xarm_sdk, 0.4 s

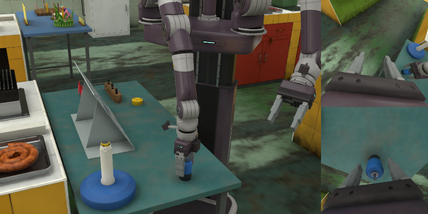R 377 82 47, -1 -1 -100, -100 6 1, 74. L 421 381 308, 74 -20 -65, -26 -97 1, 56. Base. Camera 1381 435 766, -83 -37 -42, -41 91 1
right.set_servo_cartesian([376.6, 82.1, 47.1, 179.2, -0.6, -93.5])
right.set_gripper_position(670)
left.set_servo_cartesian([421.4, 381.4, 308.5, 179.1, -49.8, -14.2])
left.set_gripper_position(503)
base.move(0.0, 0.0, 0.0)

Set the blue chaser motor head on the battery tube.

right.set_servo_cartesian([376.4, 81.9, 42.2, 179.3, -0.5, -93.5])
right.set_gripper_position(309)
left.set_servo_cartesian([421.3, 381.5, 308.4, 179.0, -49.8, -14.2])
base.move(0.1, 0.0, 0.0)
